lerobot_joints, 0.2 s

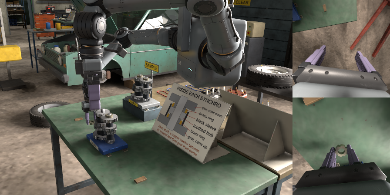R joints 86 48 -125 82 -52 3 22, 492 -388 43, 0 1 -100, -98 -22 -1, 37. L joints 144 40 -139 95 -78 38 131, 500 343 446, 0 0 -100, 0 100 0, 94. Torso joints 552. Base. Camera 529 1131 732, -22 -92 -34, -97 22 1
{"right_j1.pos": 86.5, "right_j2.pos": 48.4, "right_j3.pos": -125.0, "right_j4.pos": 81.8, "right_j5.pos": -52.0, "right_j6.pos": 2.8, "right_j7.pos": 22.2, "right_grip.pos": 39, "left_j1.pos": 143.9, "left_j2.pos": 39.5, "left_j3.pos": -139.0, "left_j4.pos": 94.7, "left_j5.pos": -78.5, "left_j6.pos": 37.8, "left_j7.pos": 131.3, "left_grip.pos": 100, "t1.pos": 551.7, "forward.pos": 0.0, "left.pos": 0.0, "turn_left.pos": 0.0}

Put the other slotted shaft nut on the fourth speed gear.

{"right_j1.pos": 90.4, "right_j2.pos": 50.5, "right_j3.pos": -124.4, "right_j4.pos": 85.6, "right_j5.pos": -55.6, "right_j6.pos": 2.8, "right_j7.pos": 15.7, "right_grip.pos": 28, "left_j1.pos": 143.8, "left_j2.pos": 39.6, "left_j3.pos": -139.0, "left_j4.pos": 94.7, "left_j5.pos": -78.4, "left_j6.pos": 37.7, "left_j7.pos": 131.4, "left_grip.pos": 100, "t1.pos": 552.5, "forward.pos": -0.2, "left.pos": 0.0, "turn_left.pos": 0.0}
